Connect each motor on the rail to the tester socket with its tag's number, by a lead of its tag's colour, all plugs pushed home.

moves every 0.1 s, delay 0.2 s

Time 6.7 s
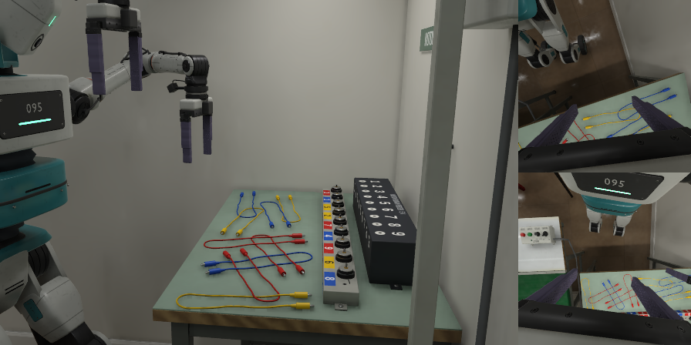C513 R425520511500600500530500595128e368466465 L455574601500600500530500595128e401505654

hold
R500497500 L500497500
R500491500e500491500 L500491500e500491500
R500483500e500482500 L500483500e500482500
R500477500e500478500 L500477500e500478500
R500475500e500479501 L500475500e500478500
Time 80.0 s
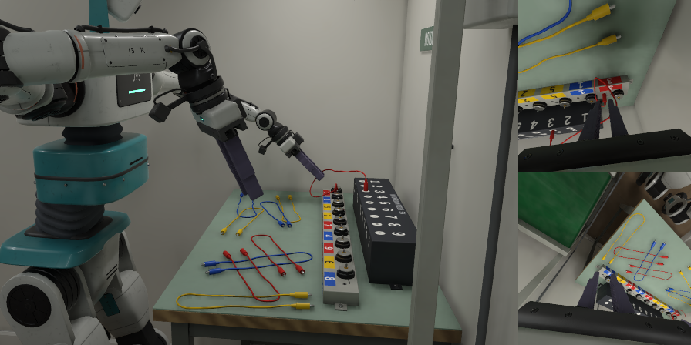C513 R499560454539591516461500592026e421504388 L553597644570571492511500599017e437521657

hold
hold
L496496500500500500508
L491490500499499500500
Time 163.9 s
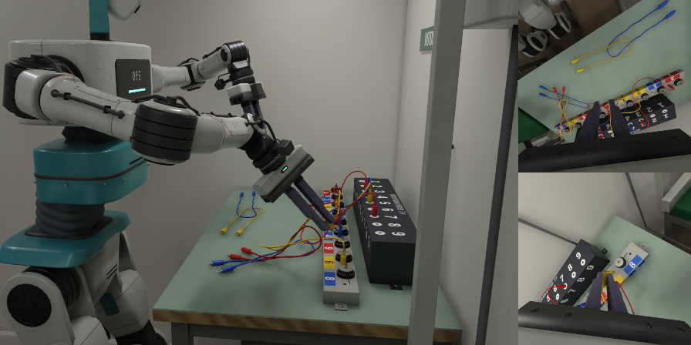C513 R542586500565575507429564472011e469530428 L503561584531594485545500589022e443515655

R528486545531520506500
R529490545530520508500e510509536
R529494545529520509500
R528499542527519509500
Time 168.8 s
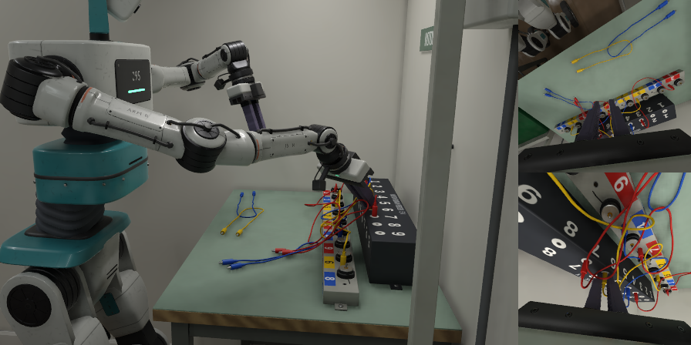C513 R573592547556569545438500578011e474542474 L503560584531594485545499589022e443515655

R498513497498500504500
R498506498498500503500
R499503499
R499500500499500502500
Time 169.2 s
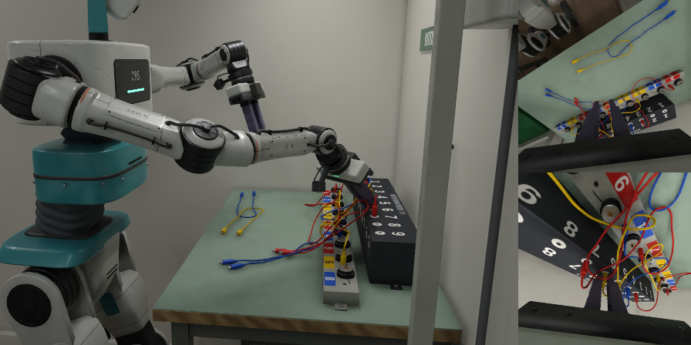C513 R573592547557569545438500578011e473542474 L503560584531594485545499589022e443515655

hold
L500500500
hold
hold
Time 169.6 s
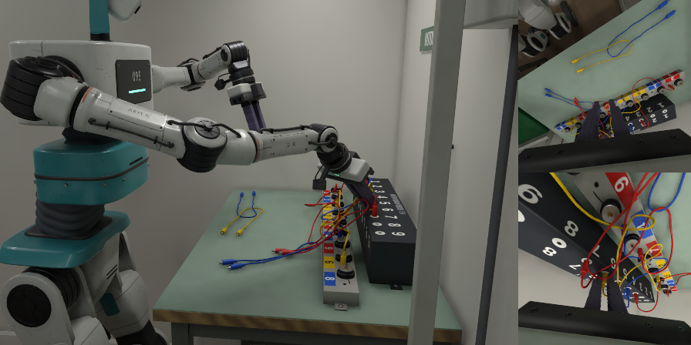C513 R573592547555571544438500578011e474542475 L503561584531594485545500589022e443515655

R499500499500500501511 L500500500500500500504
hold
hold
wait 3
R498497499 L499502500498498501500
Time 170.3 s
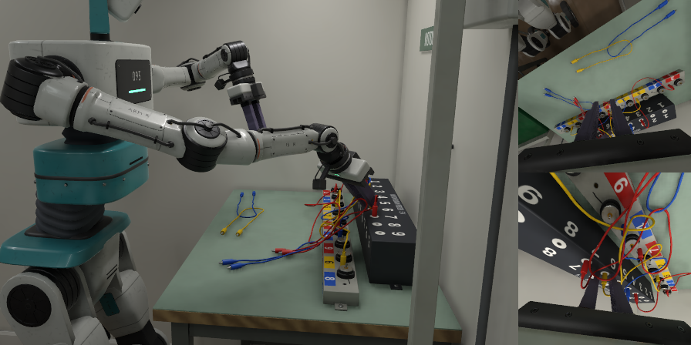C513 R573592546555571544438500578022e474541475 L503560584531594485545500589026e443515655

R495493496e501500485 L497505501496495502500
R488489489 L493511501492489505500
R480483479499502502500 L488517500487482508500
R472481470499503504500 L484523500484475512500
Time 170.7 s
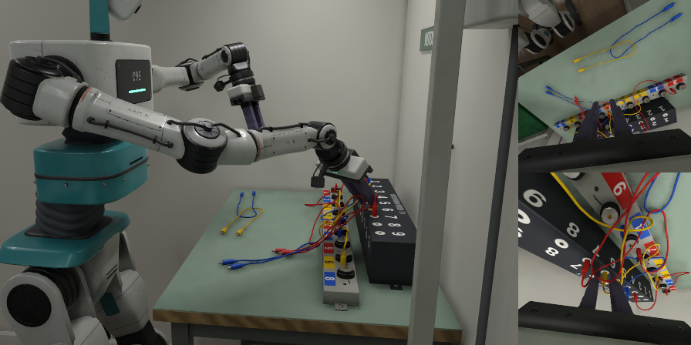C513 R571589544555571544438500578022e474542468 L502563584528594481537508593026e439515656

R467480462499504505500 L481528500481471516500
R464482458498505506500 L481531500480469518500
R463483456498505507500 L481531500482469520500
R463485456498505507500e489495458 L481531499483469522500
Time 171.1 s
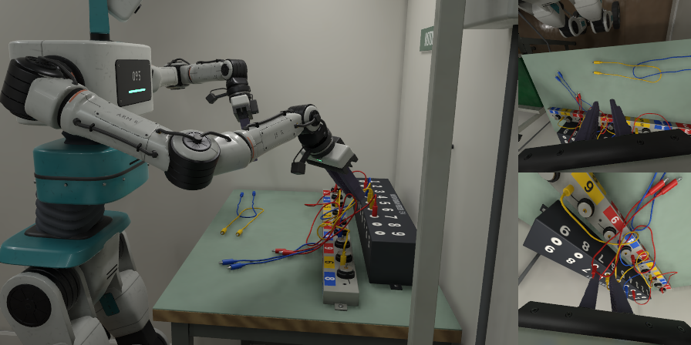C513 R557581528553575538443498582022e472545447 L494575584519592465491537592026e427514659

R463487455497505507500 L482531499484470523500
R462487455497505506500 L482532499485471524500
R462488455498505506500 L483532499487472526500
R463489454498505507500 L485531498489475526500
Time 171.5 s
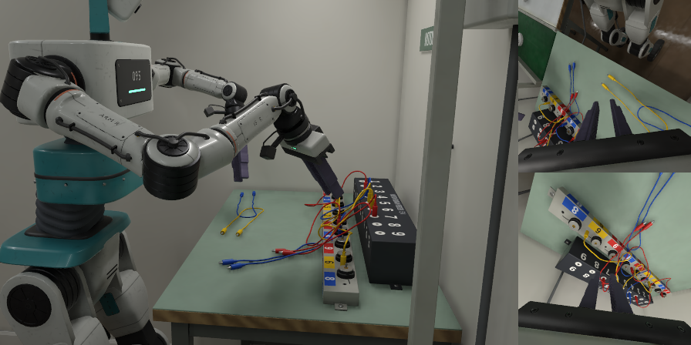C513 R542575511550580532450497586022e468543433 L487587584509586450444545569026e422513660

R464489454497505507500 L487528497490478525500
R463490454497505506500 L489525497492481522500
R462490453497506506500 L492522497494484519500
R463490453497506506500e472486468 L494518497496487516500
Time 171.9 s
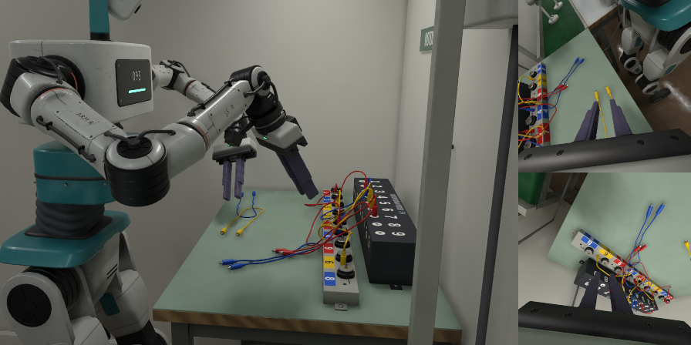C513 R524569488545586525458496591022e456540413 L480602582497576436407522531026e425515660

R463490454497505506500e469484469 L496514496497490513500
R463490454497506506500 L498511497498493510500
R463492453497506506500 L499507498498496506500
R464492454498505505500 L500503499499498503500
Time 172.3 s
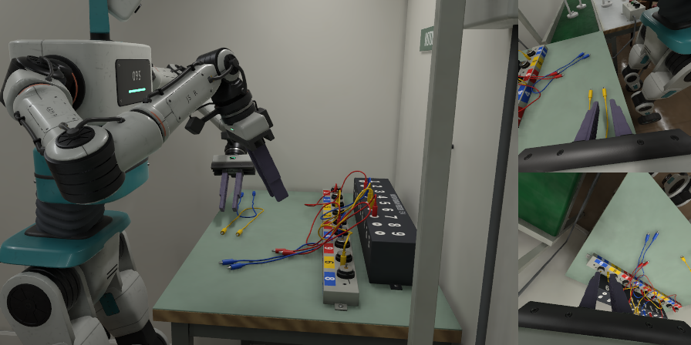C513 R507565467540590517467497594022e442534399 L478609581492571431401503514026e429519659

R466492458498505505500 L500501500
R471493464498505505500
R478495471498503504500
R484497479498502502500
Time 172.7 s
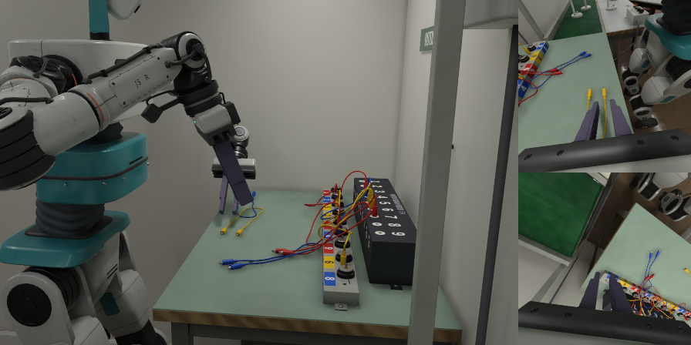C513 R493562449535593511474499597022e423527389 L478610581491571430401500512026e430520659

R490498487499502501500
R495499493
R498500497500500501500
hold
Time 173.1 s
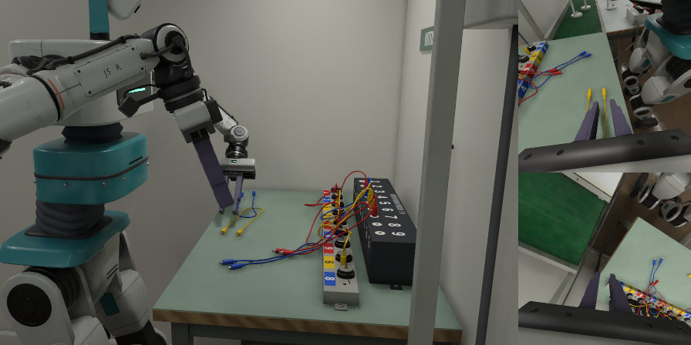C513 R488561442534594508477500597022e415523387 L478610581491571430401500512026e430520659

hold
L500500496
L499501490
L498504484500501500500
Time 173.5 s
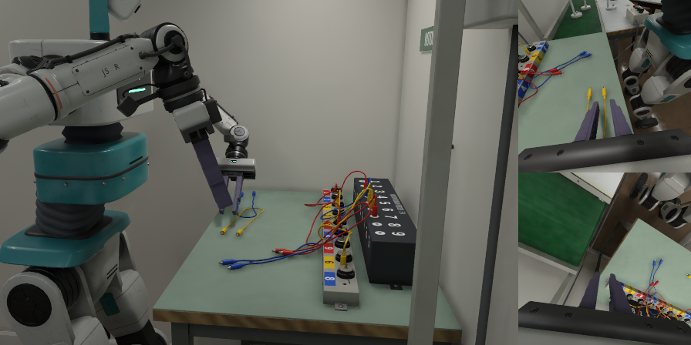C513 R488561442533594508477500597022e415523387 L478610580491571430401500512026e430520659

L497507480500502500500
L497510478
L497512480500501500500
L497513485
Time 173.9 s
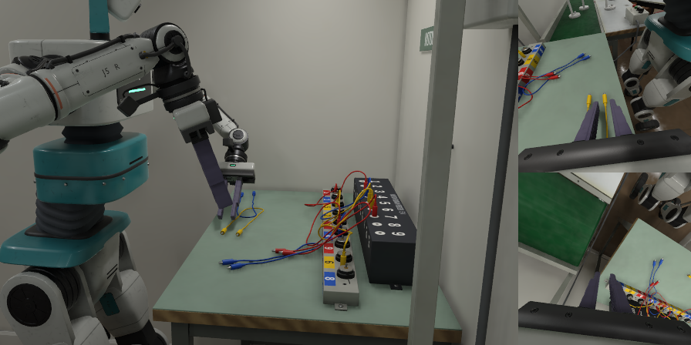C513 R488561442533594508477500597022e415523387 L477612572490571430401500514026e434523657

L498512490500501500500e511505496
L500509494
L501505498
L499503499
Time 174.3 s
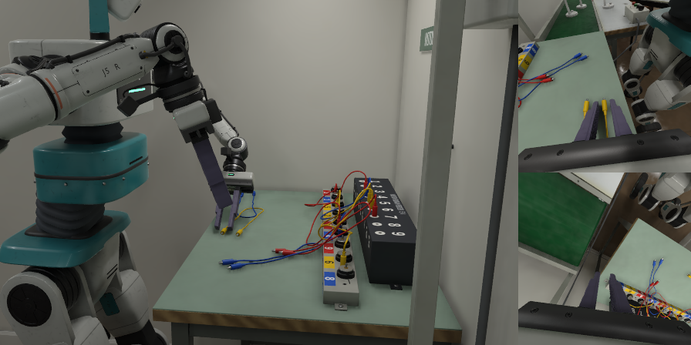C513 R488561442533594508477500597022e415523387 L476617567489571430401500516026e438526656

hold
hold
L500501500500500500474
hold
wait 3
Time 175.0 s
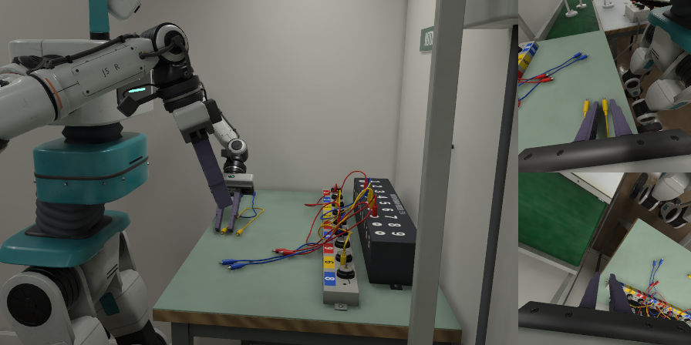C513 R488561442533594508477500597022e415523387 L477618566489570430401500516026e439526655

hold
L499500500
L500495500501501498500
L504487501501502495500
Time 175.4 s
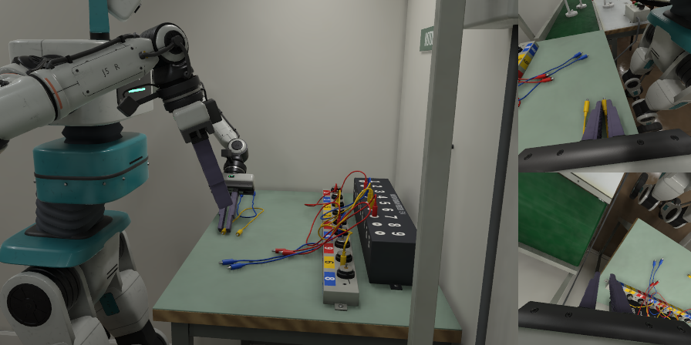C513 R488561442533594508477500597022e415523387 L477618566489571430401500516010e439526655

L513479503503505487500
L522474505505509479500
L533473506507512472500
L542475508509514469500
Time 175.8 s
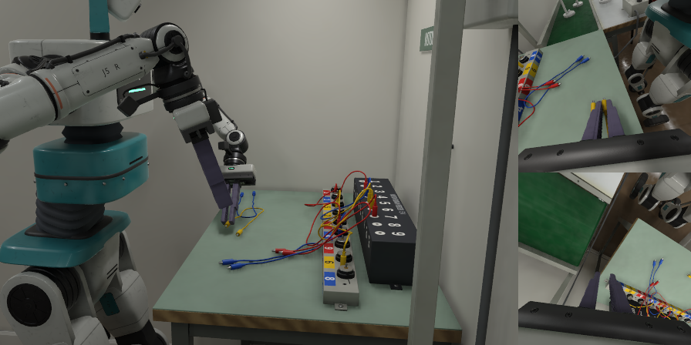C513 R488561442533594508477500597022e415523387 L482610568498575434405518524010e435522657

L547479509512514469500
L549483509514515470500
L551487509516516471500
L552490510517515472500
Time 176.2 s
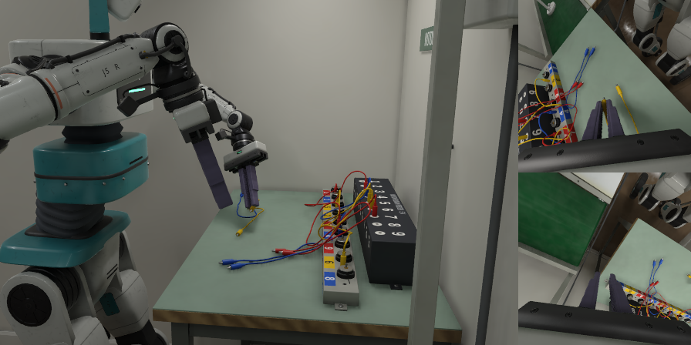C513 R488561442533594508477500597022e415523387 L502600572521582446430551550010e436520657

L552492509519515473500
L552494509522515475500
L552497509523515476500e526506488
L551501508524515478500e527504487
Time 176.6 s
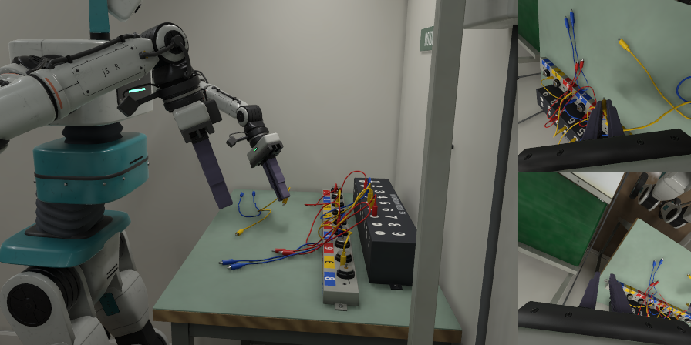C513 R488561442533594508477500597022e415523387 L525596576544582463468553579010e445523654

L547504507523513481500
L541506506522511484500
L534509505520509487500
L528511503517507490500
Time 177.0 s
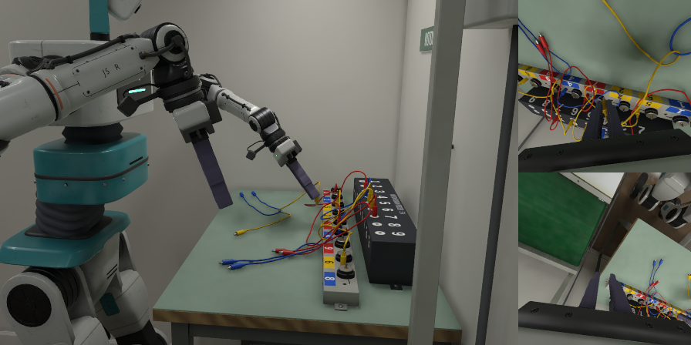C513 R488561442533594508477500597022e415523387 L546597579561577480499526596010e456526647

L521512502513505492500
L514511500511504494500
L509508500507503496500
L505505500504502498500
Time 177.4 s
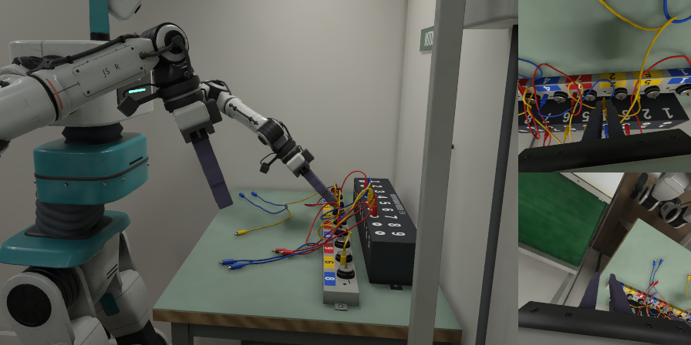C513 R488561442533594508477500597022e415523387 L556602580569572490510504599010e463531641

L502503500
L500501500501500500500
hold
hold
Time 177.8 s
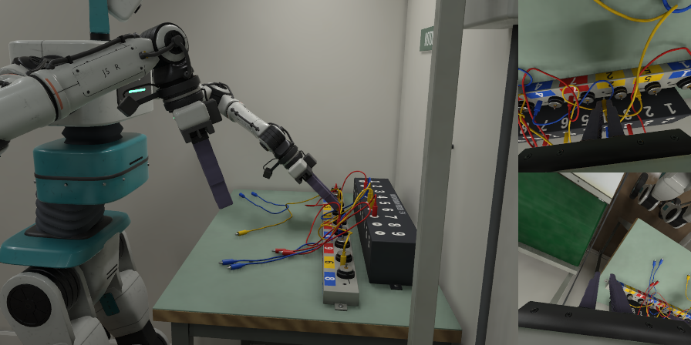C513 R488561442533594508477500597022e415523387 L557603580570571492512500599010e464532640

hold
hold
hold
L500503500
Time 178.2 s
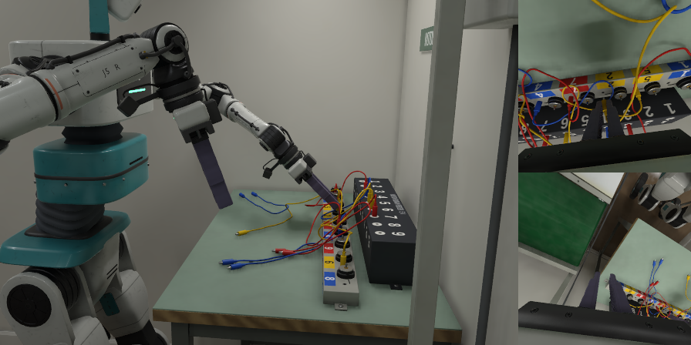C513 R488561442533594508477500597022e415523387 L557603580570571492512500599010e464532640

L500506500
L499507500
L499507500
L500508500
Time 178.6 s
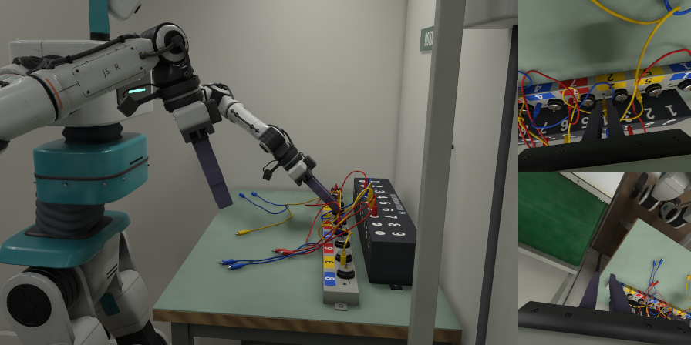C513 R488561442533594508477500597022e415523387 L557605580570571492512500599010e464532640

L499509500
L498511500500500501500
L497515501500500502500
R501500500 L496520502500500503500
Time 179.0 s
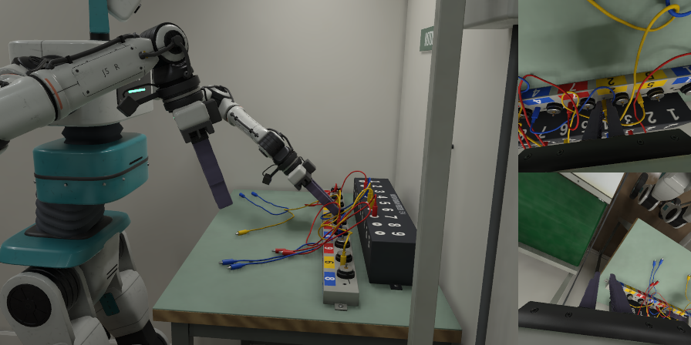C513 R487561442533594508477500597022e415523387 L557608579571570492512500599010e464534639

L495524502501500504500
L495524502501500505500
L495520502
L496513501e504497498
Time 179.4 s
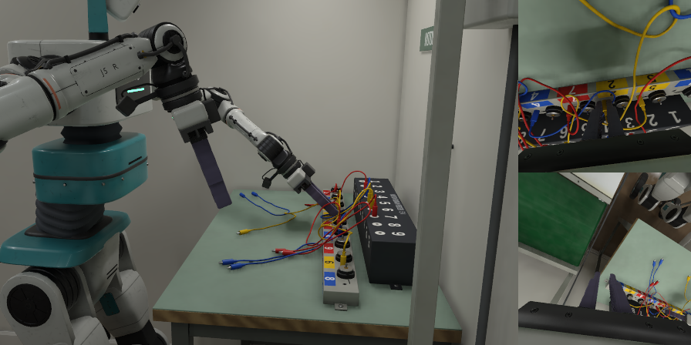C513 R487561442533594508477500597022e415523387 L557610579572569491512500599010e464536639

L498507501500500504500e503495499
L499503500500500503500
L499501500
L499500500
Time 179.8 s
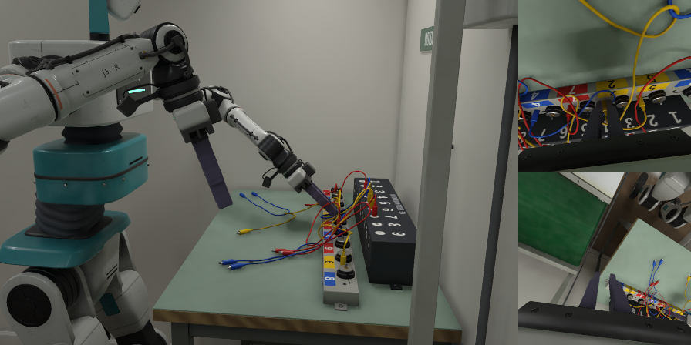C513 R488561442533594508477500597022e415523387 L557610579571570491512500599010e464535639

hold
L499500500500500500500
hold
hold
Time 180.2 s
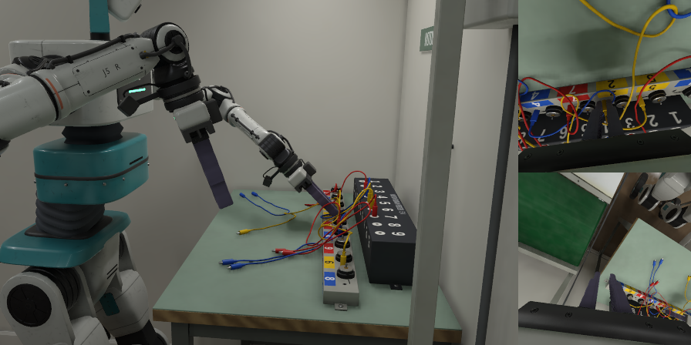C513 R488561442533594508477500597022e415523387 L557610579570571491512500599010e465534639

L499500500500500501512
hold
hold
hold
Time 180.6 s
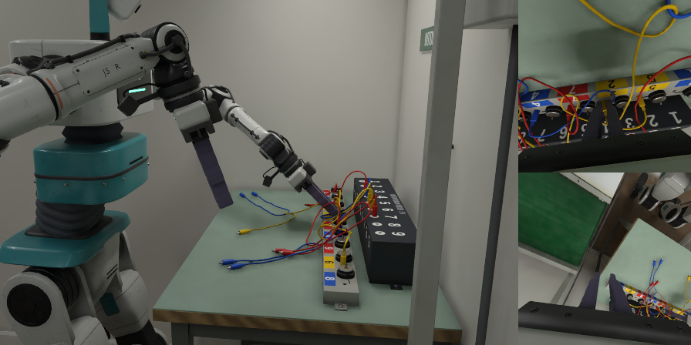C513 R488561442533594508477500597022e415523387 L557610579570571491512500599010e465534639

hold
hold
L500499500
L496495501
L491490501499499501500
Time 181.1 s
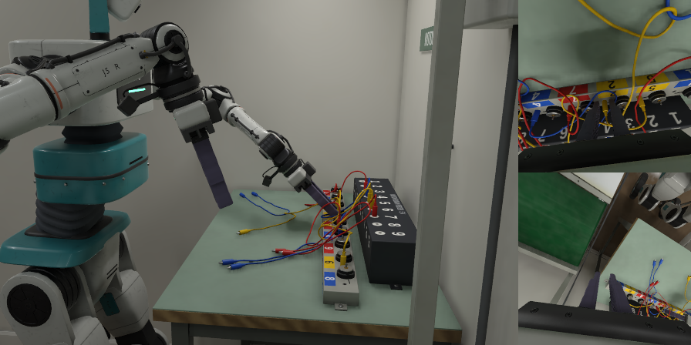C513 R488561442533594508477500597022e415523387 L557610579570571491512500599022e465534639

L482485501495498506500
L474483501491497513500
L470484501488496519500
L468487499485495524500
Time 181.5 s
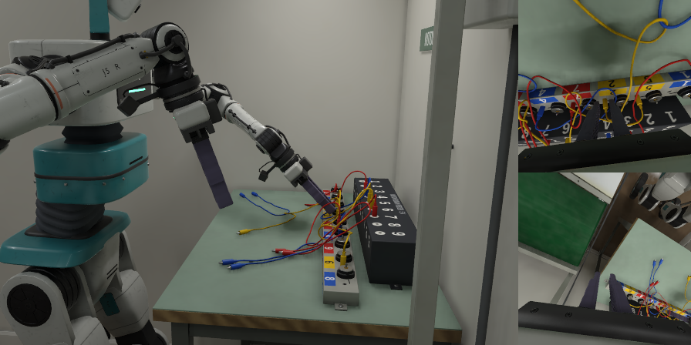C513 R488561442533594508477500597022e415523387 L551605580565575489509506599022e461529643

L466490498485493527500
L465493497486492528500
L465496495487492528500
L465498496489492529500
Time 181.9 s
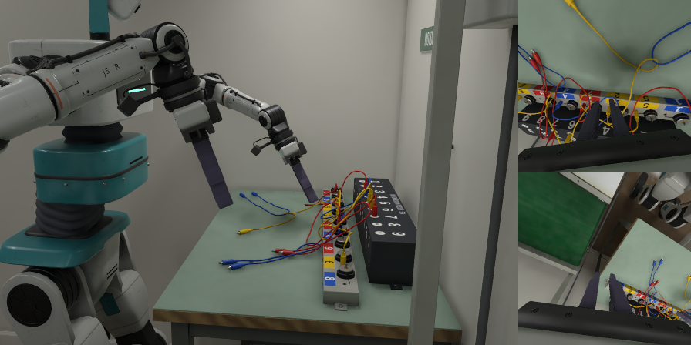C513 R488561442533594508477500597022e415523387 L536599580537590476494528596022e458524647

L465500496491492530500e509498494
L465503495493492530500
L466506495495493529500
L467508495497493529500
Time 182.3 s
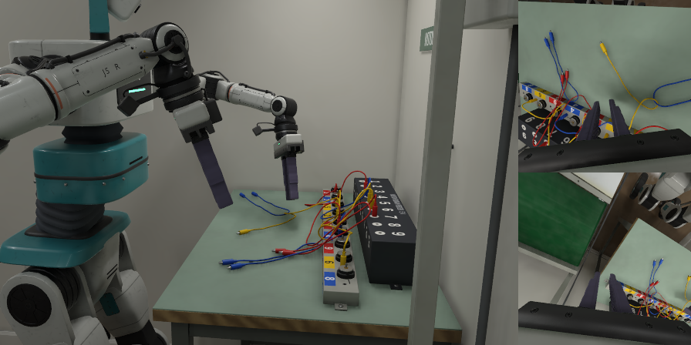C513 R488561442533594508477500597022e415523387 L523599578505593465471535589022e460523646

L471510495499493527500
L475512495500495524500
L480513496500496521500
L484513496501497518500
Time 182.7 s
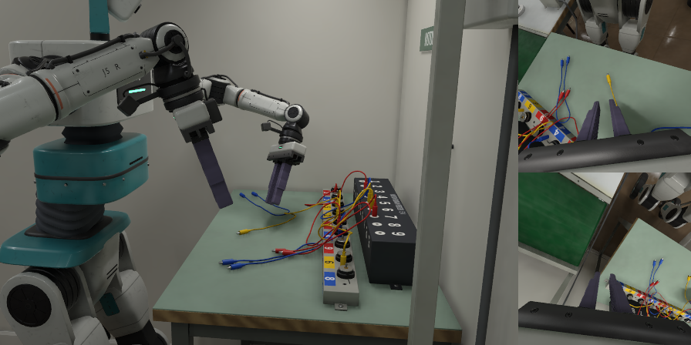C513 R488561442533594508477500597022e415523387 L508602576469586458448522583022e465527640

L489512497502498514500
L493510498502498511500
L496507499501499507500
L498505499500499504500
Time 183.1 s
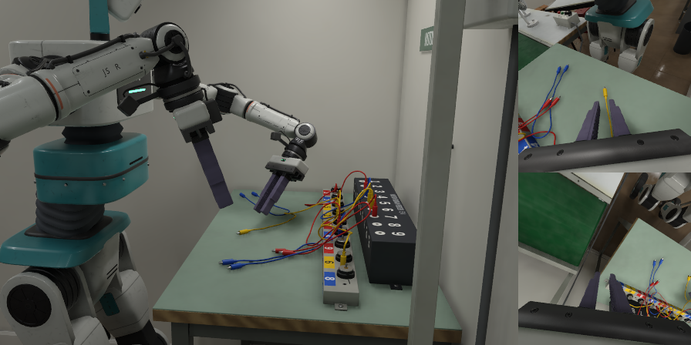C513 R488561442533594508477500597022e415523387 L501608574448573457440504580022e472534632

hold
hold
hold
L497501498
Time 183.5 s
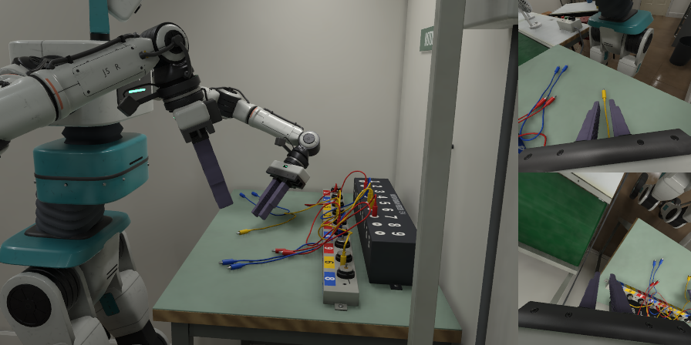C513 R488561442533594508477500597022e415523387 L500609573444570456439500579022e473535630

L493502494e500497502
L488504491500501500500
L485507489
L484510488
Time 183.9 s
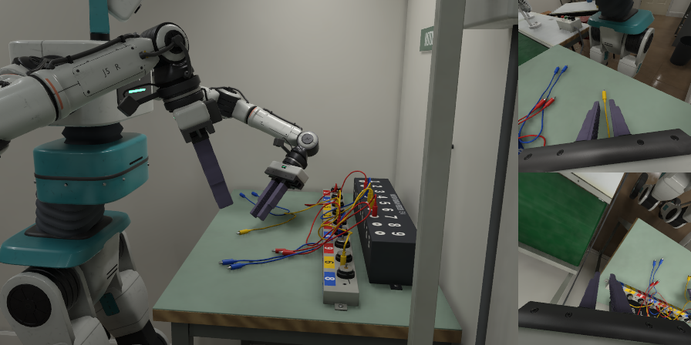C513 R488561442533594508477500597022e415523387 L498610572444571457439500579022e473534631

L486512488500501500500
L489513491
L492512494
L496509497
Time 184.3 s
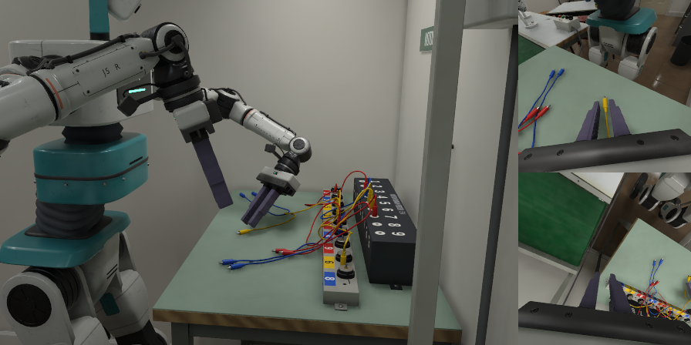C513 R488561442533594508477500597022e415523387 L491615566443571458440500580022e471537631

L499505499
L500502500
hold
hold
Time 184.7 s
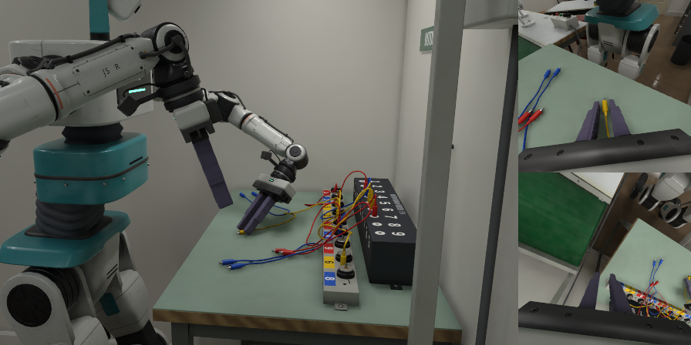C513 R488561442533594508477500597022e415523387 L490618565443571457440500580022e471538631

L500501500501500500477
hold
hold
L500501501500500500500
hold
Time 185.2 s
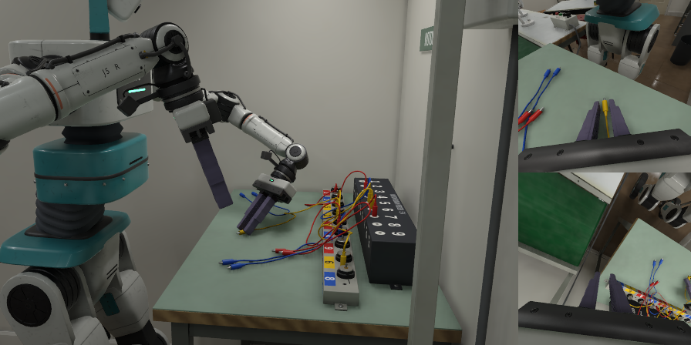C513 R488561442533594508477500597022e415523387 L490618565443571458440500580013e471538631

hold
L500498501500500499500
L500492501500500498500
L505481503499501493500
L511469506499502487500
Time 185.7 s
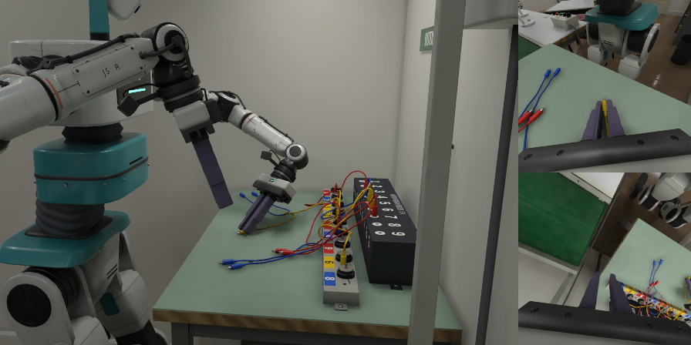C513 R488561442533594508477500597022e415523387 L490617565444571458440501580011e471537632

L519462511498503482500
L529460516498505478500
L537462520500506476500e486475517
L543465522501506475500
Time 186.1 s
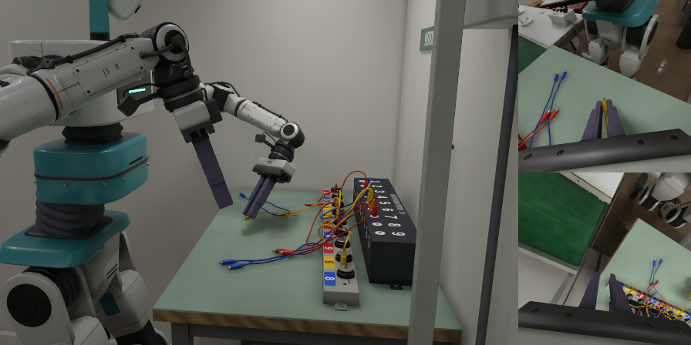C513 R488561442533594508477500597022e415523387 L496603569460582458445515582011e464527641

L547470524502506475500
L549474525503507475500
L551478526504507474500
L552481526506507474500
